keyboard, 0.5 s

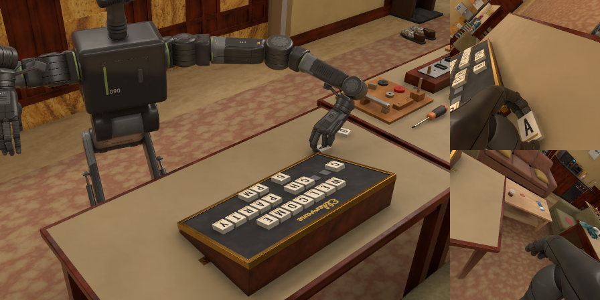R -568 779 1232, 0 100 0, 22 1 -97, 96, tips 15 -12 123, 21 106 124, 4 106 125, -13 107 122, -28 104 102. L 326 978 1495, 0 100 0, 82 0 58, 40, tips 15 -16 124, 24 -72 125, 6 -72 125, -10 -40 62, -21 -40 56. Base. Camera 996, 0 55 83, 100 0 0

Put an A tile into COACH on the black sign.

L> a13 r65 s42 k3 q24 l2 x15 ring 0 0 -3 little -1 -1 -4
